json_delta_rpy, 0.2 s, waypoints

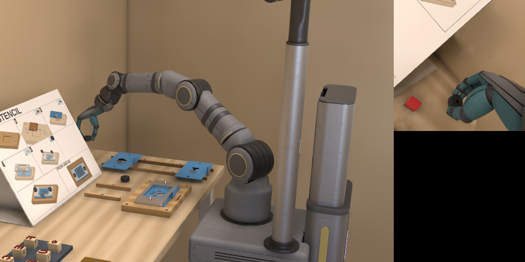R 642 -213 942, 0 1 -100, 100 4 0, 20, tips 13 23 104, 20 56 105, 5 56 105. Base. Camera -216 1600 1549, 25 -93 -28, -96 -27 4

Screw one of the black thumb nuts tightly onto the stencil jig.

{"arm": {"position": {"x": 1.2, "y": -0.1, "z": -0.8}, "rotation": {"roll": -0.4, "pitch": 0.2, "yaw": -0.5}, "grip": 0.08, "thumb": {"thumb_x": 1.9, "thumb_y": 19.0, "thumb_z": -6.1}, "index": {"index_x": -1.2, "index_y": -6.7, "index_z": -2.2}, "middle": {"middle_x": -0.2, "middle_y": -10.3, "middle_z": -3.9}}, "base": {"forward": -31.8, "left": 2.1, "turn_left": 0.0}}
